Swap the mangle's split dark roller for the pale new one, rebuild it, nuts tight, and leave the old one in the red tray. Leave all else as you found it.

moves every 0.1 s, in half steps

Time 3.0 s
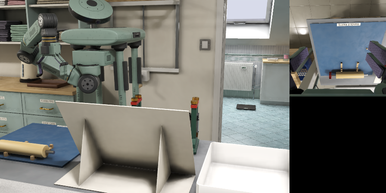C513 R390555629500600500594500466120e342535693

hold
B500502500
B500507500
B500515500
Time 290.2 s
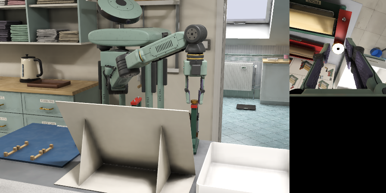C513 R547568554500600500600500505034e481543605

R500500500500436500500
R500500500500478500500
hold
R500500500500508500500
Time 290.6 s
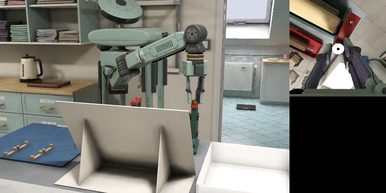C513 R547569554500600500597500523025e481543605

R500500500500548500500
R500500500500590500497
R500500500500606500500
R500500500500610500500
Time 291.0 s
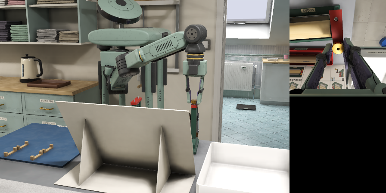C513 R547569554500600500595500469025e481542605

R501500498500614500500
R501500498500614500500
R501500498500612500500
R501500498500612500500
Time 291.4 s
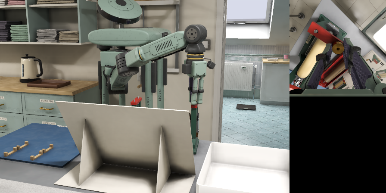C513 R547569555500600500528500404025e481541606

R499500497500612500500
R499500497500614500500
R499500497499612502500
R499500497499612502500
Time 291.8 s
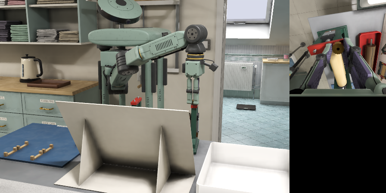C513 R547569555500600500446500416025e481540606

R499500497500612500500
R499500497500612500500
R499500497500614500500
R497500498499612502500
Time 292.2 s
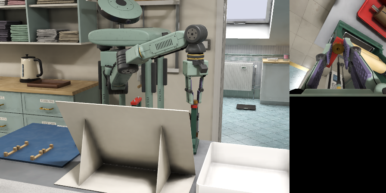C513 R547569555500600501401500486025e481538607

R497500498499614502500
R497500498500612500500
R498500499500610500500
R498500499499610502500
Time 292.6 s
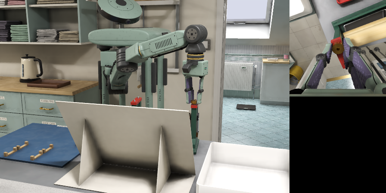C513 R547569554500600500425500566025e480537608

R498500499499610502500
R498500499500612500500
R497500501500614500500
R497500501500606500500
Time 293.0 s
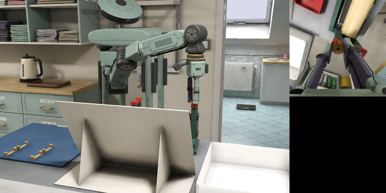C513 R547569554500600500499500600025e480535609

R497500501500564500500
hold
hold
R500500500502500501500
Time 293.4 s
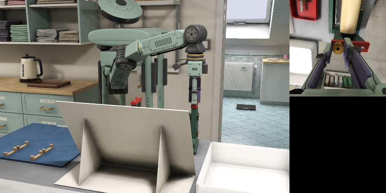C513 R547569554500600500518500598025e480534609

hold
hold
R497500501500498500509
hold
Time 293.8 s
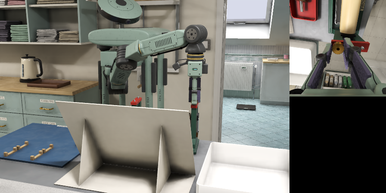C513 R547569554500600500518500598026e480534609

hold
hold
R503500499500492500500
R502500501500454500500
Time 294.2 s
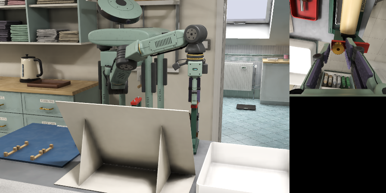C513 R547569554500600500511500599034e480534609

R500500500500410500500
R500500500500390500500
R500500500500388500500
R500500500500390500500
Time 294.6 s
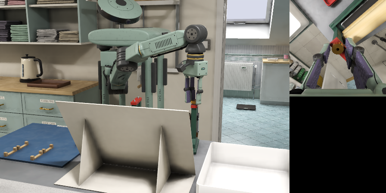C513 R547569554500600500435500576034e480536608

R500500500500388500500
R500500500500388500500
R500500500498388499500
R500500500500390500500
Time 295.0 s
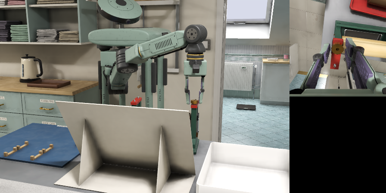C513 R547569554500600500400500500034e480538607

R500500500500388500500
R502500501500390500500
R500500500500388500500
R500500500500386500500
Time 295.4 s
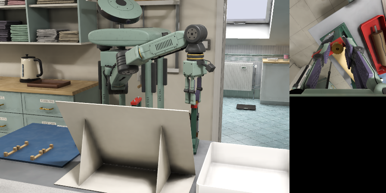C513 R547569554500600500434500425034e481539606

R500500500500388500500
R500500500500388500500
R500500500500390500500
R500500500500390500500
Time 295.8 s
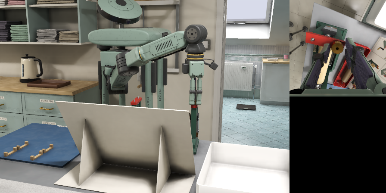C513 R547569554500600500513500401034e481541606

R500500500500388500500
R500500500500390500500
R500500500500388500500
R500500500500390500500
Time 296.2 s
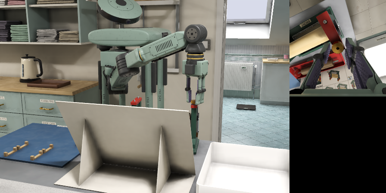C513 R547568554500600500583500444034e481542605

R500500500500388500500
R500500500500388500500
R500500500500394500489
R500500500500434500500
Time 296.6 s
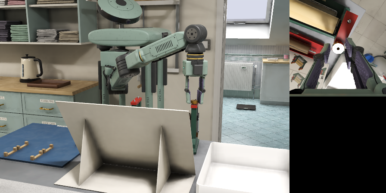C513 R547568554500600500598500520031e481543605

hold
hold
R498500499500508500497
R498500499500548500500
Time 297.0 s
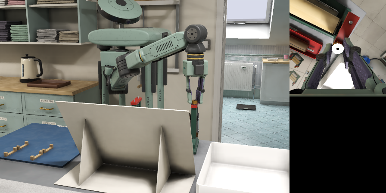C513 R547569554500600500599500516025e481543605

R498500499500590500500
R498500499500608500500
R498500499500614500500
R498500499500614500500
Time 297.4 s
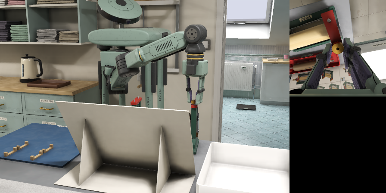C513 R547569554500600500586500448025e481542605

R498500499500612500500
R498500499500614500500
R498500499500610500500
R498500499500612500500
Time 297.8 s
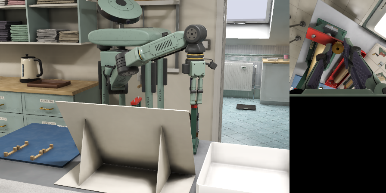C513 R547569554500600500506500400025e480541606

R498500499500614500500
R498500499502610501500
R498500499502612501500
R498500499500612500500
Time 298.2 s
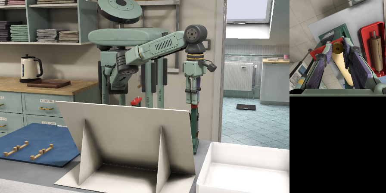C513 R547569555500600500429500429025e480539606

R498500499500610500500
R499500497500612500500
R499500497499612502500
R499500497499612502500
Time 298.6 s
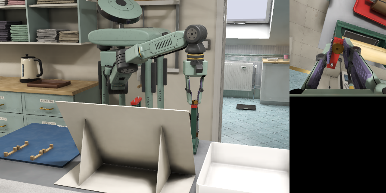C513 R547569555500600500400500507025e480538607

R499500497500612500500
R498500499500612500500
R498500499500612500500
R498500499500610500500
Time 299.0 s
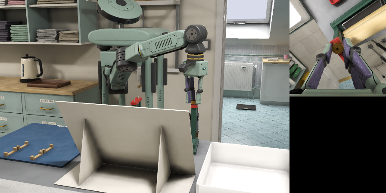C513 R547569555500600500440500580025e480536608

R498500499500610500500
R498500499500614500500
R498500499500602500500
R498500499500562500500
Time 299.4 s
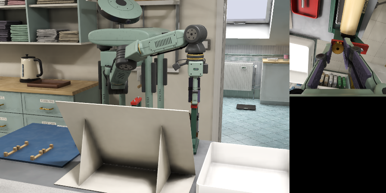C513 R547569554501600500514500599025e480534609

R498500499500522500500
hold
hold
R498500499501500503509
